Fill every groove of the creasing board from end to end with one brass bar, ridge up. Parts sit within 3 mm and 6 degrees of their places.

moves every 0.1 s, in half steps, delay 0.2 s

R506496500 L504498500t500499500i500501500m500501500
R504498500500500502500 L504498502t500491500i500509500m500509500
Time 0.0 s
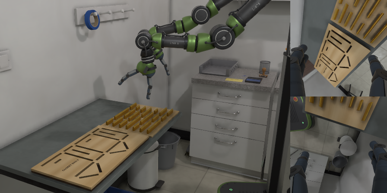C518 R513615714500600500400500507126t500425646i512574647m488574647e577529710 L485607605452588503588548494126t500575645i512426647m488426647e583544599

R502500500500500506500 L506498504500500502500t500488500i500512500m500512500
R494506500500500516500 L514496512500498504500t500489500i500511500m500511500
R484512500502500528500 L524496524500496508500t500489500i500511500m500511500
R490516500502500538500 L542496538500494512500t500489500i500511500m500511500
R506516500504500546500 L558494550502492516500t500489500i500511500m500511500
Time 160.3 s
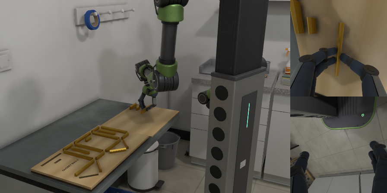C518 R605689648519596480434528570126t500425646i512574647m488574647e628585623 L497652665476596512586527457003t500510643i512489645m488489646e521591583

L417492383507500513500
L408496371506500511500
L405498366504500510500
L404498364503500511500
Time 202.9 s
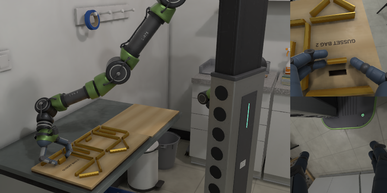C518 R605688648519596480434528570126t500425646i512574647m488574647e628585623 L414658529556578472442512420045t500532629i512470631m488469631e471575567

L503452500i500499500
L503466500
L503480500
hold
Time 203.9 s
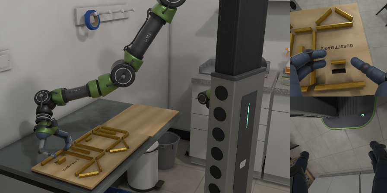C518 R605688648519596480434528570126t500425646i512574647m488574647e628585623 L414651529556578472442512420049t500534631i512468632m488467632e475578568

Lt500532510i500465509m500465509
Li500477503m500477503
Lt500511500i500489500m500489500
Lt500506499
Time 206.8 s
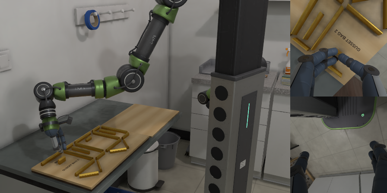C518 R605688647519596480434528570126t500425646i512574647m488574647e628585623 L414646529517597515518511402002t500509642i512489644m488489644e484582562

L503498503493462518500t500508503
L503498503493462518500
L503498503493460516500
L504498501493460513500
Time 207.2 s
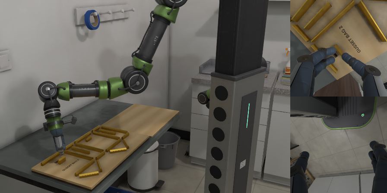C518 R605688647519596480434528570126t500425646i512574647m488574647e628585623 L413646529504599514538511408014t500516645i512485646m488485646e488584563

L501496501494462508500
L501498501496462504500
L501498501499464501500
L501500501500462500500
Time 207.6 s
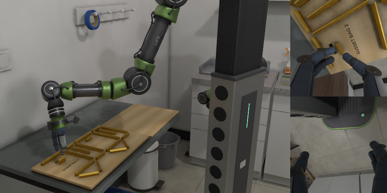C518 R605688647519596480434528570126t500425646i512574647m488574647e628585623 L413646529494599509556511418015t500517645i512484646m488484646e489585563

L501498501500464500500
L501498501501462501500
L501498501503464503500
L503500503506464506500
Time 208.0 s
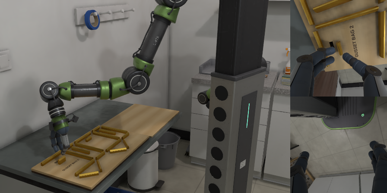C518 R605688647519596480434528570126t500425646i512574647m488574647e628585623 L413646529492599508572511431016t500517645i512484646m488484646e487584562

L501502501506464508500
L504508501504468507500
L503514500501474504500
L501514501501482501500
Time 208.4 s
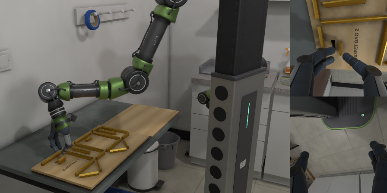C518 R605688647519596480434528570126t500425646i512574647m488574647e628585623 L413647530487599508584515448016t500517645i512484646m488484646e487583561

L501510501500488500500
L501506501
hold
hold
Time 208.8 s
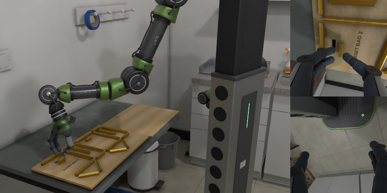C518 R605688647519596480434528570126t500425646i512574647m488574647e628585623 L413649530486599507589516457016t500517645i512484646m488484646e487583561

hold
L501508501499500496500
L501520501497500494500
L501530501496500493500
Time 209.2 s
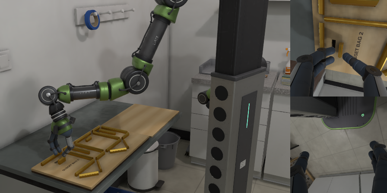C518 R605688647519596480434528570126t500425646i512574647m488574647e628585623 L413650530486599507589515457016t500517645i512484646m488484646e486583561

L501534501496500493500
L501528501t500495498i500503499m500504499
L503520500t500497500i500503500m500503500
Lt500496500i500504500m500504500
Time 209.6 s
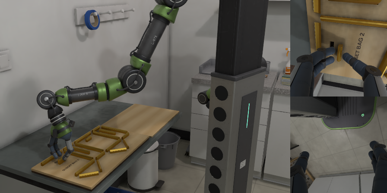C518 R605688647519596480434528570126t500425646i512574647m488574647e628585623 L413655530490599505590511457014t500516645i512485646m488485646e483582561

L503504500i500503501m500504501
Lt500496500i500504500m500504500
Lt500501500i500505500m500501500
Lt500491496i500508497m500508497
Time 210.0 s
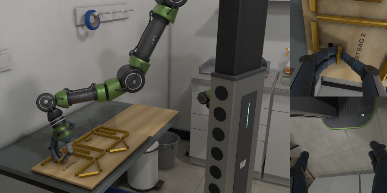C518 R605688647519596480434528570126t500425646i512574647m488574647e628585623 L413656530490599504590511457007t500513645i512488647m488488647e483581561

L501498501t500480489i500515492m500516492
L503492500t500472483i500521488m500523488
L503484500t500473484m500522489
L503468500501500504500
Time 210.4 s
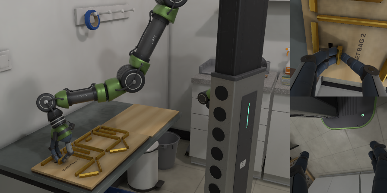C518 R605688647519596480434528570126t500425646i512574647m488574647e628585623 L413656530490599504590511457004t500511644i512490646m488490646e483581561

L501456501504500507500t500475486m500522489
L493458504504500507500
L487470510503502506500
L477490514500502500500
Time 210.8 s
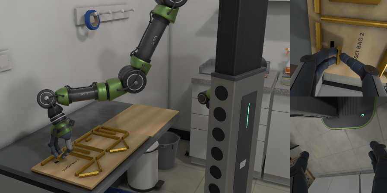C518 R605688647519596480434528570126t500425646i512574647m488574647e628585623 L413651530488599506589514457003t500511643i512490646m488490646e485582561

L475504517497502494500
L477512514
L484510510497500494500
L494506506
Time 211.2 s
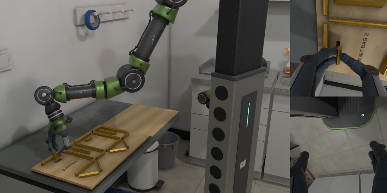C518 R605688647519596480434528570126t500425646i512574647m488574647e628585623 L409651532489599505589512456003t500511643i512490646m488490646e481581561

hold
hold
hold
L503504500500500503500
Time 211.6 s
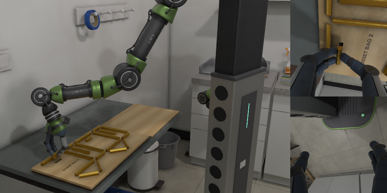C518 R605688647519596480434528570126t500425646i512574647m488574647e628585623 L408652533491599505589510456003t500511643i512490646m488490646e479580561

L504512501501498504500
L506518500503498506500
L507520501
L504520501
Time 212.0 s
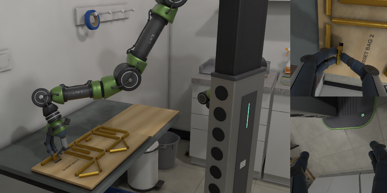C518 R605688647519596480434528570126t500425646i512574647m488574647e628585623 L408653533489599505589512457003t500511643i512490646m488490646e480580561

L503518500
L503514500499500501500
L501510499
hold
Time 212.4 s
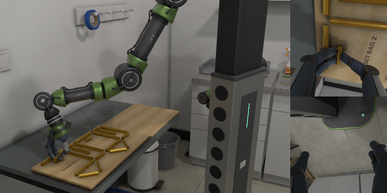C518 R605688647519596480434528570126t500425646i512574647m488574647e628585623 L408657533488599506589513457003t500511643i512490646m488490646e480580561

hold
hold
Lt500481491i500516493m500517492
L501496501t500493498i500506498m500506498
Lt500501500i500499500m500499500
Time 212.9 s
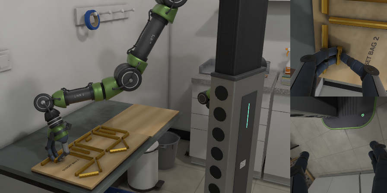C518 R605688647519596480434528570126t500425646i512574647m488574647e628585623 L408658533488599505589513457003t500511644i512490646m488490646e480580561

L503494500503500506500t500502500i500498500m500498500
L507492499518500533500t500502499i500498499m500498499
L508484497531500559500t500499499i500501499m500501499
L511462497530500561500t500503500i500495500m500495500
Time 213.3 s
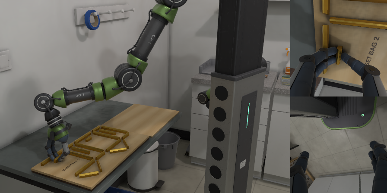C518 R605688648519596480434528570126t500425646i512574647m488574647e628585623 L408657533483598508589518457009t500514644i512488646m488488646e482581561

L511434500520500545500t500514501i500486501m500485501
L521412504511500528500t500523502i500477501m500477501
L534402511508500517500t500528501i500473500m500473500
L547398516507500513500t500529501i500472500m500472500
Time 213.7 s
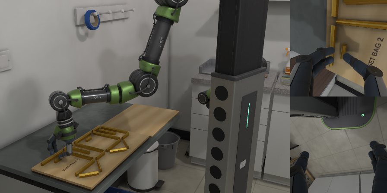C518 R605688647519596480434528570126t500425646i512574647m488574647e628585623 L409649533457588520579547462032t500525645i512476647m488475647e498587562

L551396517507500513500t500529500i500472500m500472500
L551406517507500513500t500528500i500473500m500476500
L545420514507500513500t500523499i500480500m500476499
L533444510506502511500i500487500
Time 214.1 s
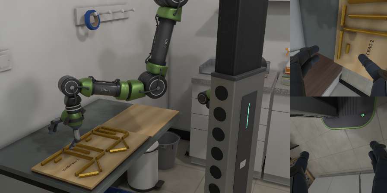C518 R605688648519596480434528570126t500425646i512574647m488574647e628585623 L416633535450584523575555464102t500562646i512442647m488442648e507590566

L520464506i500491499
L511482503503500506500t500501500
L504492501
L501498501501500501500
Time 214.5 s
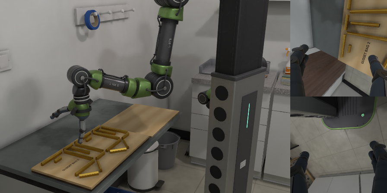C518 R605689648519596480434528570126t500425646i512574647m488574647e628585623 L420625537446580526572559465126t500575645i512427647m488426646e511591567

hold
hold
hold
hold
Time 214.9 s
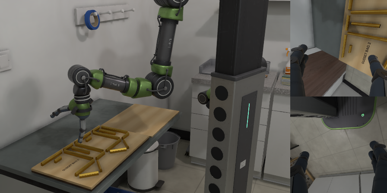C518 R605688647519596480434528570126t500425646i512574647m488574647e628585623 L420625537446580526572560465126t500575645i512426647m488426646e512591567

hold
L503498500
hold
hold
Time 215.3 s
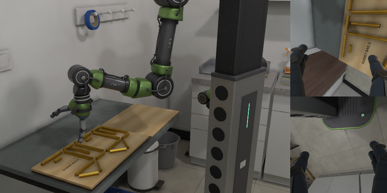C518 R605688647519596480434528570126t500425646i512574647m488574647e628585623 L420625537446580526572560465126t500575645i512426647m488426646e512591567

done
